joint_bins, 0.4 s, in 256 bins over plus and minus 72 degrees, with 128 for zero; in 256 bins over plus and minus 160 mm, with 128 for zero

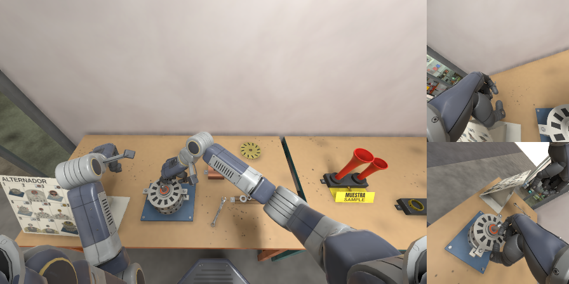R joints -9 42 -47 69 54 -73 -44, 418 148 192, -1 -3 -100, -9 100 -3, 10, tips 18 30 107, 18 66 108, 6 43 74, -10 40 66, -22 39 60. L joints 24 7 -1 119 1 -79 2, 454 349 280, 17 4 -98, -90 -40 -17, 7, tips 17 -31 107, 18 -63 108, 6 -43 74, -10 -40 66, -22 -39 59. Torso joints 804. Base. Head 0 50. Camera 110 1 811, 64 0 -77, 0 -100 0

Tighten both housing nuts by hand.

129 130 129 117 137 127 107 22 127 127 127 128 125 128 128 128 128 128 128 128 128 128 128 121 114 123 122 109 138 152 19 128 128 128 128 128 128 128 128 128 128 128 128 128 128 128 128 128 128 128 128 128
